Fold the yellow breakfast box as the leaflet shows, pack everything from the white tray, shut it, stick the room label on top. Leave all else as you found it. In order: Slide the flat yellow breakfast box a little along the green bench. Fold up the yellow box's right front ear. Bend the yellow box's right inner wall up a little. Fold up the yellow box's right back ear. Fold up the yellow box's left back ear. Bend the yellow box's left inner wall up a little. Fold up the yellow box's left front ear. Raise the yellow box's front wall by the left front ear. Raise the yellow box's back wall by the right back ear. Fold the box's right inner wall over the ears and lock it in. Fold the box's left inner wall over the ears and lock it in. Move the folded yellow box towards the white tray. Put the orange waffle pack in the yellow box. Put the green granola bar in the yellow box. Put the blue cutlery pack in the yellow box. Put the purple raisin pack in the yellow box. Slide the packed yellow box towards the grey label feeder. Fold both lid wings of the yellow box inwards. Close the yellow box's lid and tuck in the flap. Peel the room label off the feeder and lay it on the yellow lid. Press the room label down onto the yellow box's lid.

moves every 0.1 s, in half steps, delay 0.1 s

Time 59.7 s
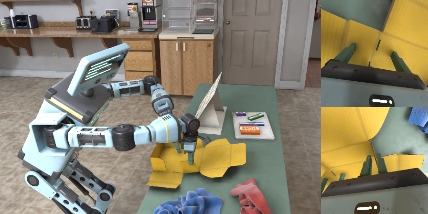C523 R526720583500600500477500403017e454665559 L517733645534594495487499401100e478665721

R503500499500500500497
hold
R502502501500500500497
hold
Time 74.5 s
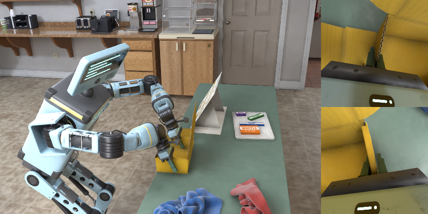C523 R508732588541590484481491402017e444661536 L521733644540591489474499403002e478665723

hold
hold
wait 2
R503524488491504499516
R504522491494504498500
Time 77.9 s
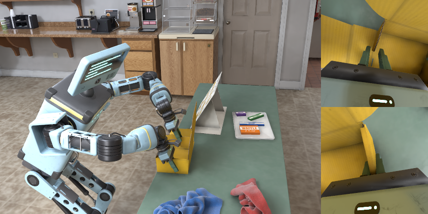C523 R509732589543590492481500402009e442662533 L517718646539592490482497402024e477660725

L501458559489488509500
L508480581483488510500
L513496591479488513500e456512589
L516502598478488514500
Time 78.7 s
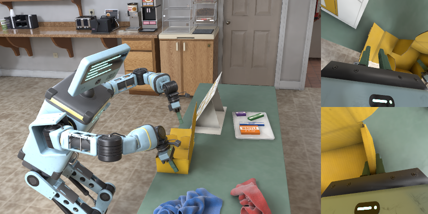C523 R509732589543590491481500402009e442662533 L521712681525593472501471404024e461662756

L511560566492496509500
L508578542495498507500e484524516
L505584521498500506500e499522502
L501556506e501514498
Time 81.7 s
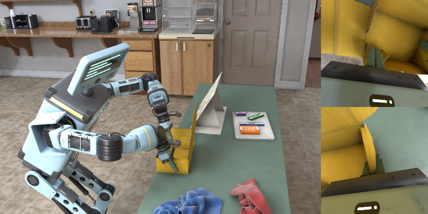C523 R509732588543590492481500402009e442662533 L505723642526594476480481404001e475663732

L536482592496494502523e463494572
L538472586495488504500e462496566
L537466584494484505500e462496559
L537466584491482506500e463492550
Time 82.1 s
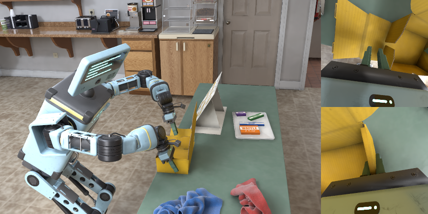C523 R509732588543590491481500402009e442662533 L513718662525593474485477404024e468663747

L539468582491482506500e467494545
L532486580490484508500
L526506578492488509500
L522530571493492507500
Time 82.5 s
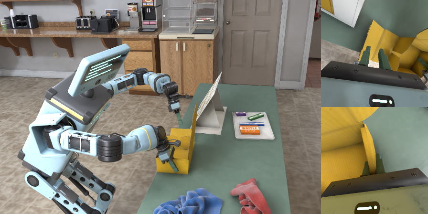C523 R509732588543590491480500402009e442663533 L520712680524593471499470405024e460663757

L514556558494494508500
L508576534495498507500
L504580515498500506500
L501552506e501510498
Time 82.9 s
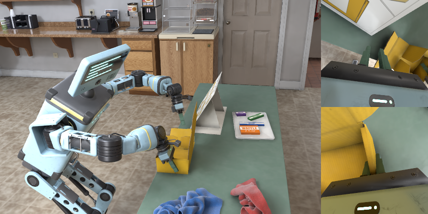C523 R509732588543590491480500402009e442663533 L524723692520592467505466406024e456668762

L500518500
hold
hold
L498502472493504500500
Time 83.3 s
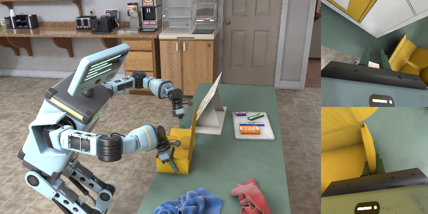C523 R509732588543590491480500402009e442662533 L524730693518593467505466406024e456670762

L494498445486506500516
L493482447477508501500
L494464459471510500536
L492472458470512499500
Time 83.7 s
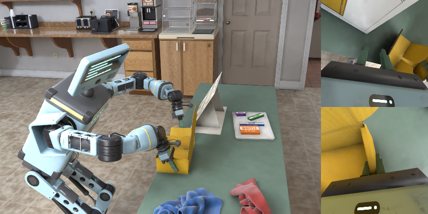C523 R509732588543590491480500402009e442662533 L523728684516589457502456410040e457671761

L490490447468514497512
L490504433468514497500
L490510426468512497500
L490512423469512496500e511532483
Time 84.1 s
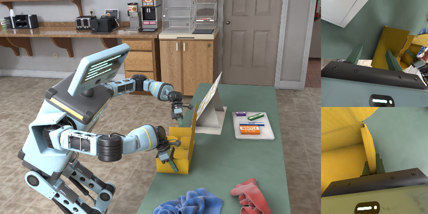C523 R509732588542590491481500402009e442662533 L521724673513576436493436423066e457675761

L489508427473510496500e514526480
L491488443485506497500
L492468458498502499497
L495460465508500498500
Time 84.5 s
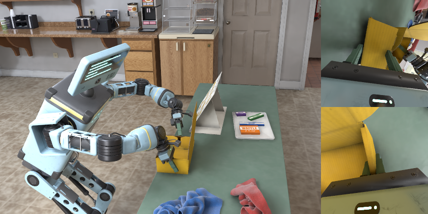C523 R509732588542590491481500402009e442662533 L518725659509563423487424437066e460680757

L494464462515500496492
L491474453523498494500
L489484444532498493495
L492502441537496489500e543448437
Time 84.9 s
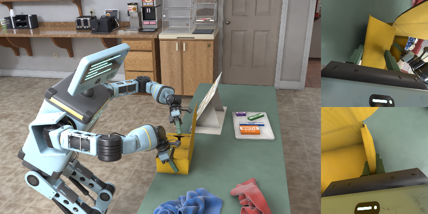C523 R509732588542590491481500402009e442662533 L516717651512570430485431429058e464673752

L494520445537496489500e540452431
L499526463535496488500
L504524483533496486492
L507526497532496485493
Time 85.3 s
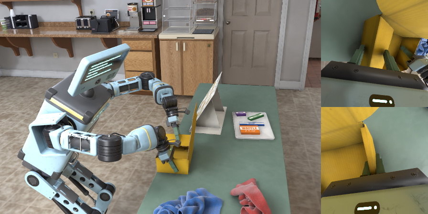C523 R509732588542590491480500402009e442662533 L515719640520585451482454413054e473664738

R502508501498500499500 L508528498532496485492
L512528501532496485493
L514524500528498483492
L518524502526498484491
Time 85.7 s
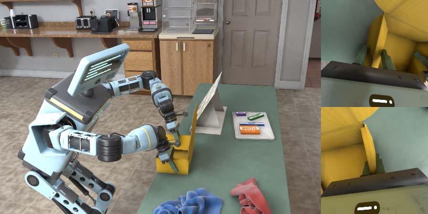C523 R509732588542590491480499402009e442662533 L516724640531591473480478404040e476659728

L518520502521500487492
L520520506516500491500
L520518509509500494492
L515514510505498496491
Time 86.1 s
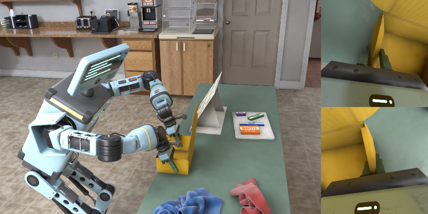C523 R509732588542590490479499402009e442662533 L518727641540591488479496402028e478658720

hold
hold
L508506503500500500500
hold
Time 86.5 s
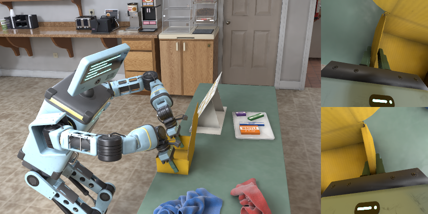C523 R509732588542590490479499402009e442662533 L520728641541590490480498402020e478658720

hold
hold
L512512501500502500500
L517518500500504500496e502502494
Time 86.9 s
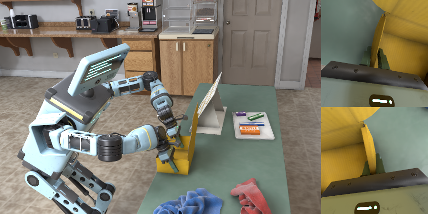C523 R509732588542590490479499402009e442662533 L520728641541591490479498402020e478658720

L514514500500504500500e502502494
L510510500
L507510500501500498496
hold
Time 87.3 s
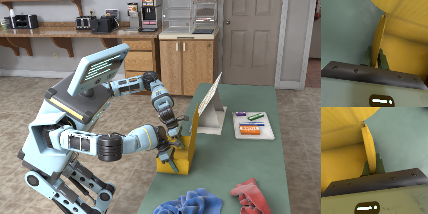C523 R509732588542590490478499402009e442662533 L521729641540591489477498403017e478658719

L508510498498500499496
hold
L507508497498500499496
L506510499
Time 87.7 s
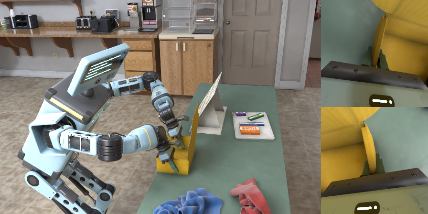C523 R509732588542590490478499402009e442662533 L522729641541591489477499403014e478658719

L508518503505500496496
L510524507512500493500
L510530510517498492500
L509532511522498493503
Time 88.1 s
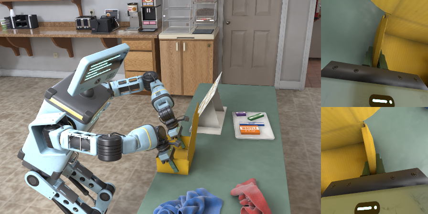C523 R509732588542590490478499402009e442662533 L522730642542590492476502403012e478658718

L507532507
hold
hold
L508526503505498496497
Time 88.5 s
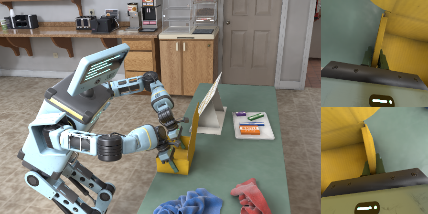C523 R509732588542590490478499402009e442662533 L522731643544590498476510403016e479657715

hold
L508526503504496498516
L506524502502496497500
L507522497502498497500
hold
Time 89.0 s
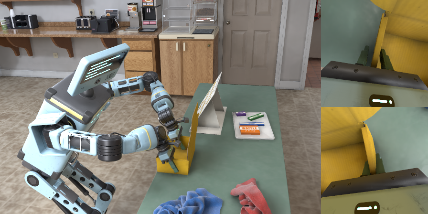C523 R509732588542590490478499402009e442662533 L522731643543590498476510403032e479657715

L507522497501498496500
hold
hold
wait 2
R504502498498500499500 L506480499
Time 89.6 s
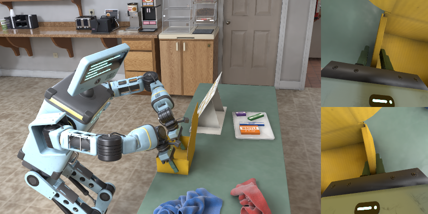C523 R509732588542590490478499402009e442662533 L522731643543590498476509403032e479657715

R506496492498504499500 L506438499
R504496491498504499500 L502408501
R501496496 L488408507501498498500
L471420514497494501500e483450522
